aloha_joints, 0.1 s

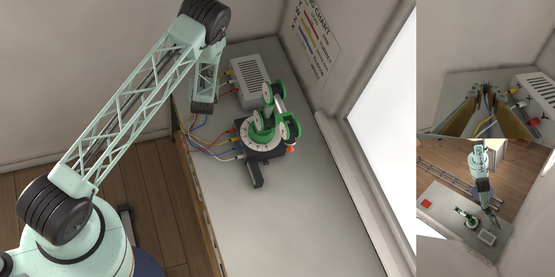R joints 52 73 110 -31 -59 -1, 702 -612 92, 79 -28 -55, -34 -94 -1, 13. Torso joints 351. Base. Camera -437 -209 1718, 44 -17 -88, -28 -96 5
[0.905, 1.267, 1.919, -0.548, -1.026, -0.013, 0.07, 0.351, 0.000, 0.000, 0.000]

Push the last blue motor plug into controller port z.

[0.859, 1.267, 1.983, -0.316, -1.089, -0.036, 0.00, 0.351, 0.000, 0.000, 0.000]
